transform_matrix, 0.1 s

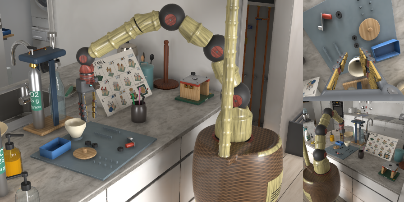R 606 315 155, 0 -1 -100, 23 97 -1, 41. Base. Camera -794 1714 990, 56 -75 -36, -80 -60 0
matrix: -0.974 0.225 -0.003 0.606 0.225 0.974 -0.008 0.315 0.001 -0.008 -1.000 0.155; gripper: 0.041
base: 0.000 0.000 0.000

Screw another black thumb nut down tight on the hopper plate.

matrix: -0.980 0.199 -0.001 0.607 0.199 0.980 0.003 0.331 0.002 0.003 -1.000 0.110
